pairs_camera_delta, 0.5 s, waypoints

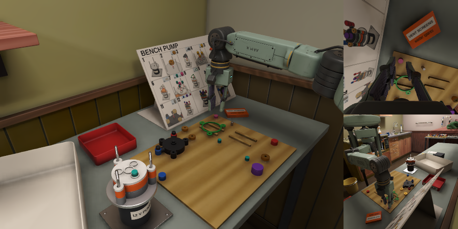R 170 -33 888, 2 88 47, 85 23 -47, 26. Base. Camera 1237, -2 -88 -47

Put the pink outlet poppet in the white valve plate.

position x=+0 y=+24 z=+12
